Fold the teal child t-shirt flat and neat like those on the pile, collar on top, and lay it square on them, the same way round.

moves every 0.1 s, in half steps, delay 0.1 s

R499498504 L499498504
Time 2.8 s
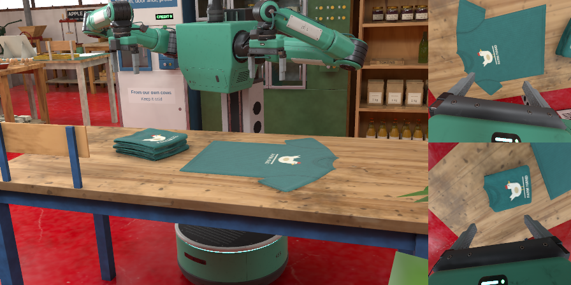C517 R416553678500600501575500434110e373510760 L541559638500600500425500566110e620544667

B499503502
B497511508
B494523516
L508500499 B490534525
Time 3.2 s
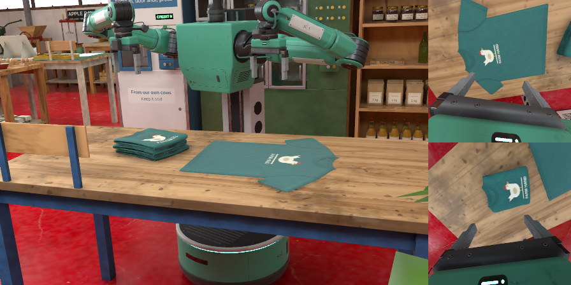C517 R421554674501600501577500436110e378510754 L547558637500600500423500564110e627544668

B487544532
B484552538
B482559542
B481563546
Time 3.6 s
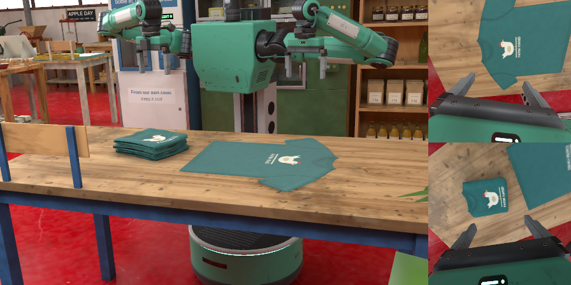C517 R454553657500600501583500444110e402510732 L584558633500600500417500556110e659544672

B480565548
B480566549
B480564547
B481561545
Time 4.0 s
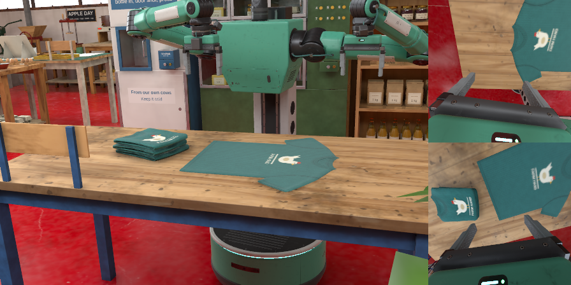C517 R500553639500600501590500456110e436510707 L631559634500600500410499544110e699544683

B483555540
B486547534
B490537528
B493526520
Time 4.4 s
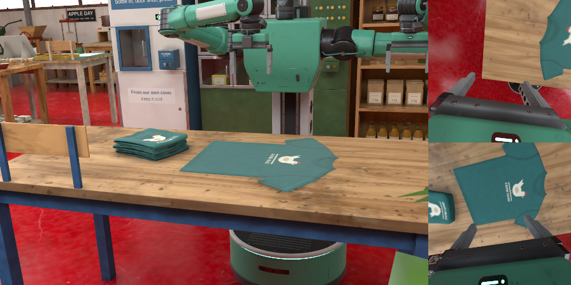C517 R534553631500600501594501466110e464510692 L665559639499600500406499534110e728544694

B496515511
hold
hold
hold
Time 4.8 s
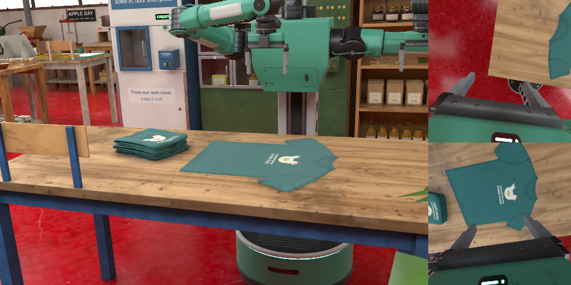C517 R540553630500600501595500467110e469511690 L671558640500600500405500533110e733543697

hold
hold
hold
hold
